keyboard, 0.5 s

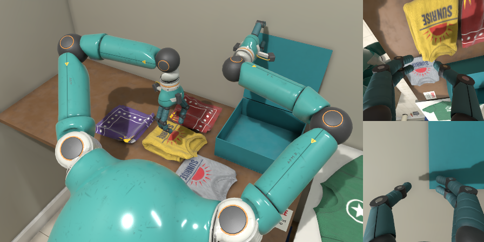R 263 524 993, 47 0 88, 0 100 0, 50, tips 0 -34 145, 12 33 147, -12 33 147. L -23 745 796, 7 99 -8, 75 0 66, 40, tips 0 29 145, 12 -28 147, -12 -28 146. Base. Camera 897, 0 68 74, 100 0 0

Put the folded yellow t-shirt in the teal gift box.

R> a13 f6 s23 k4 j4 x5 thumb 0 1 0 index 0 -1 0 middle 0 -2 0 L> a4 f1 w12 e4 z2 thumb 0 1 0 index 0 -1 0 middle 0 -1 0
